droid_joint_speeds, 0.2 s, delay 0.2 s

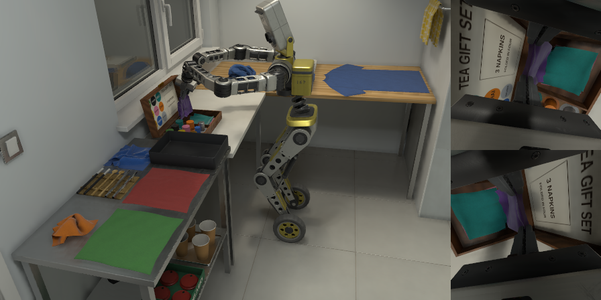R joints 99 -11 -93 45 86 -72 -35, 593 116 182, 39 17 -91, 92 0 39, 3. L joints 93 41 -82 82 84 -76 -51, 592 196 183, 38 -17 -91, -92 0 -39, 3. Torso joints 356. Base. Camera -233 2149 959, 25 -84 -48, -96 -26 -5

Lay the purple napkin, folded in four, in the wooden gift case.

[-0.08, -0.01, -0.02, -0.02, -0.05, 0.06, 0.00, 0.95, -0.07, -0.02, -0.02, -0.02, -0.04, 0.07, 0.00, 0.98, 0.000, 0.000, 0.000, 0.00]
